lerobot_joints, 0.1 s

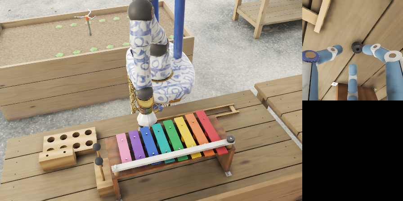R joints 33 33 5 140 -32 -2 4, 358 -136 57, 16 -1 -99, 99 0 16, 45, tips 0 -30 147, 26 15 147, -26 15 147. Torso joints 540. Base. Camera 1170 -317 1040, -72 18 -67, 26 96 -3
{"j1.pos": 32.7, "j2.pos": 33.5, "j3.pos": 5.4, "j4.pos": 139.9, "j5.pos": -31.8, "j6.pos": -2.1, "j7.pos": 3.6, "grip.pos": 31, "thumb_x.pos": 0.0, "thumb_y.pos": -30.5, "thumb_z.pos": 146.6, "index_x.pos": 26.1, "index_y.pos": 15.4, "index_z.pos": 146.8, "middle_x.pos": -25.9, "middle_y.pos": 15.4, "middle_z.pos": 147.1, "t1.pos": 540.4, "forward.pos": 0.0, "left.pos": 0.0, "turn_left.pos": 0.0}

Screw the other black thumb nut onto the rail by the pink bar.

{"j1.pos": 30.4, "j2.pos": 35.2, "j3.pos": 3.3, "j4.pos": 139.3, "j5.pos": -31.3, "j6.pos": -3.9, "j7.pos": 3.7, "grip.pos": 31, "thumb_x.pos": 0.0, "thumb_y.pos": -30.2, "thumb_z.pos": 147.3, "index_x.pos": 26.4, "index_y.pos": 15.7, "index_z.pos": 146.8, "middle_x.pos": -26.3, "middle_y.pos": 15.7, "middle_z.pos": 147.2, "t1.pos": 540.5, "forward.pos": 0.1, "left.pos": 0.0, "turn_left.pos": 0.0}
